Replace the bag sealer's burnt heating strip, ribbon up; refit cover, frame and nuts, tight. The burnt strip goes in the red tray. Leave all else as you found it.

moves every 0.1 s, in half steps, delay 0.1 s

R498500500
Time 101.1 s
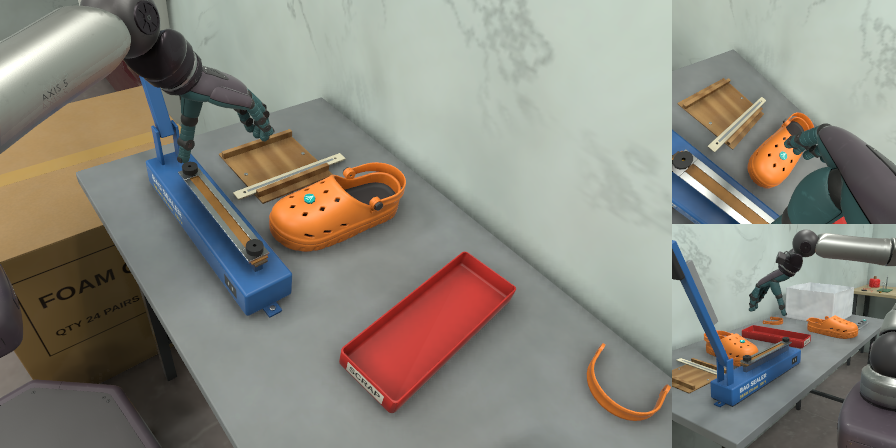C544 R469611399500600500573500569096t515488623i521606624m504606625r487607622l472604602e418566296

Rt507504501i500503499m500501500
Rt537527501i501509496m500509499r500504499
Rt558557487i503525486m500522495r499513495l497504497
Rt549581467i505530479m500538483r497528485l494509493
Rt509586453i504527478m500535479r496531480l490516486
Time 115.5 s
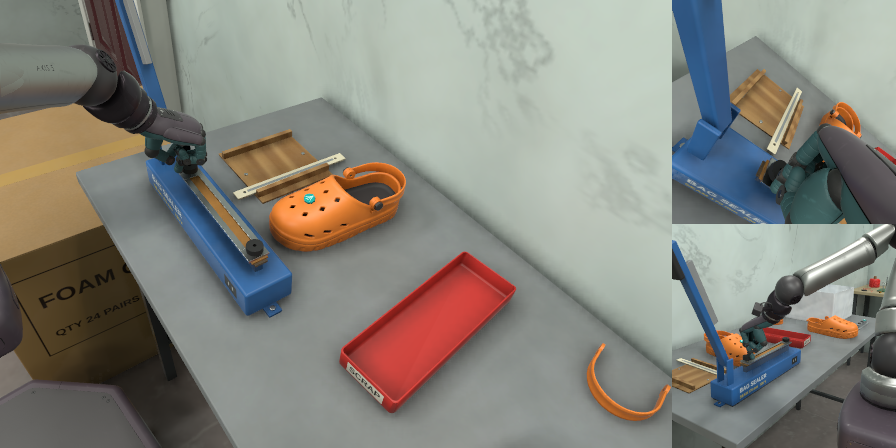C544 R448641417500600500580500560000t521544580i518542622m506544574r490540566l478538560e417550319

R540500505
R533498520i498509503
R515498531i499507502e524504526
R501498533i499505501e520502528
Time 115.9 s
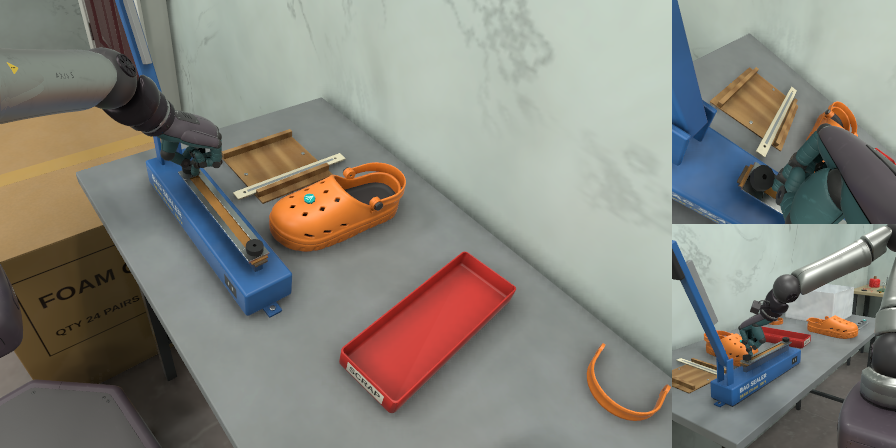C544 R454641417500600500580500560000t521544580i517546624m506544574r490540566l478538560e419551319

R501500533i499505501
R505500533i499505502
R506500525i499504501
Ri500501500
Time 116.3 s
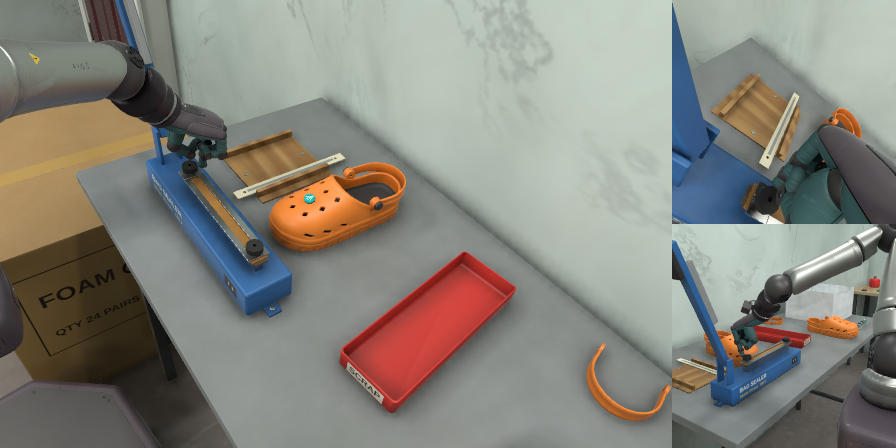C544 R455641423500600500580500560000t521544580i517550625m506544574r490540566l478538560e423552324

Ri500498499
Ri501496499
Ri501496499
Ri500498500
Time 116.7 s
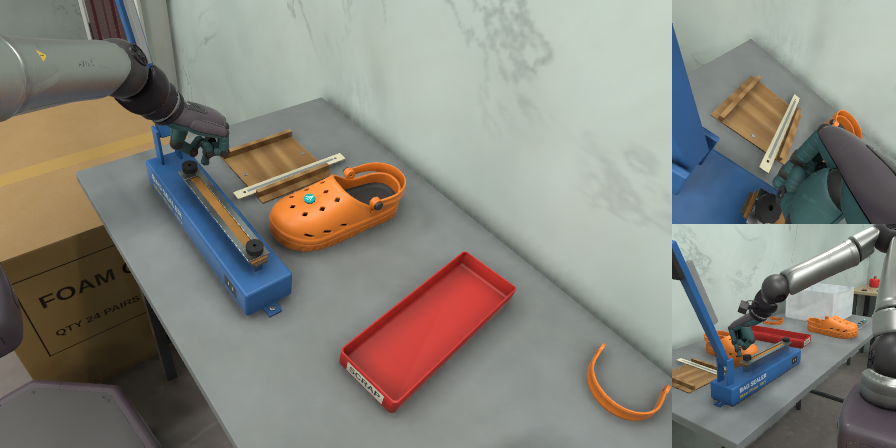C544 R456641424500600500580500560000t521544580i517548625m506544574r490540566l478538560e424552325

R488498498
R468498495i500501500
R452498494
R448498497
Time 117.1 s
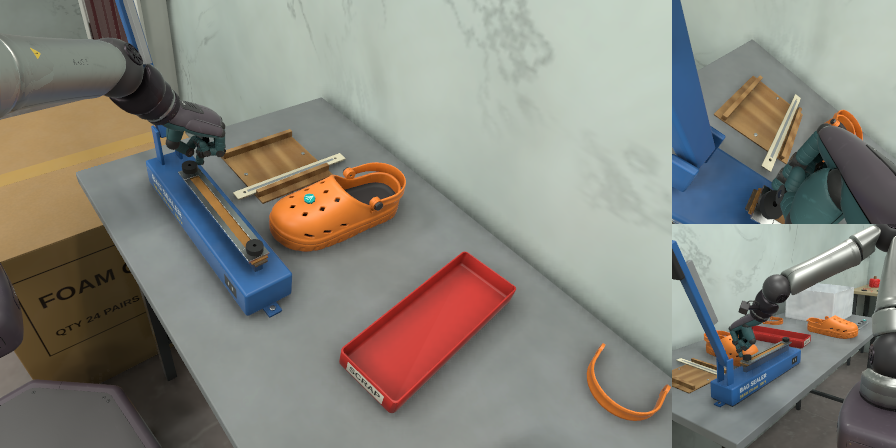C544 R453641424500600500580500560000t521544580i517547624m506544574r490540566l478538560e423551325

R454500494i500501500e484488501
R464500484e483492491
R480500472e487500478
R497500469i499502501
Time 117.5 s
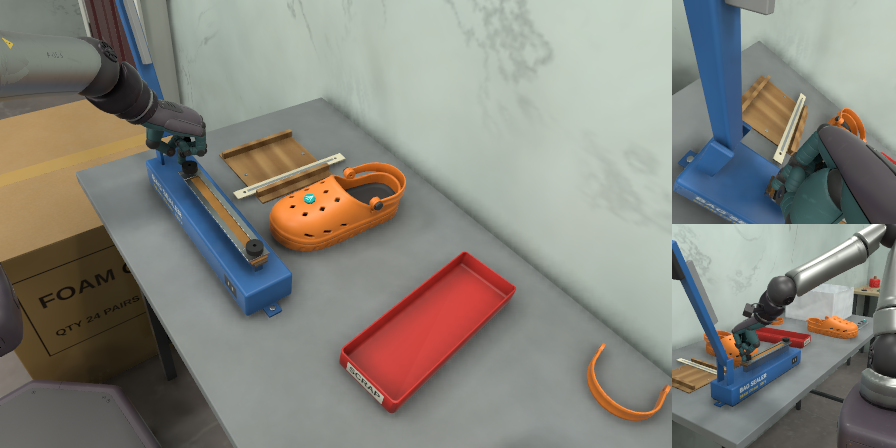C544 R446641423500600500580500560000t521544580i518547624m506544574r490540566l478538560e419549325

R511500467
R524498467i499502501
R535498469
R542498479
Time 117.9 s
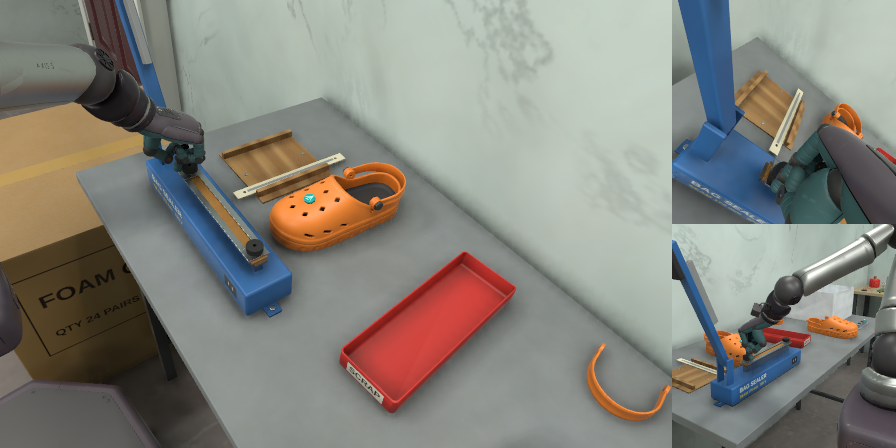C544 R447641418500600500580500560000t521544580i518543623m506544574r490540566l478538560e417549320

R543500495i499505502
R538500512i498509503
R524500526i499506502
R507498532i499505502e521502530
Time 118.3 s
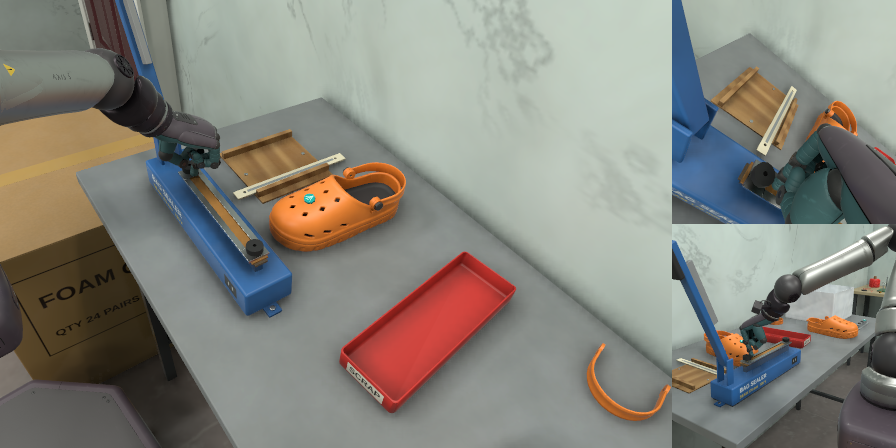C544 R453641416500600500580500560000t521544580i517547624m506544574r490540566l478538560e419551318

R501498533i500503501e519502530
R504498535i500501500e521504532
R509500530i500498499e520504528
Ri500497499
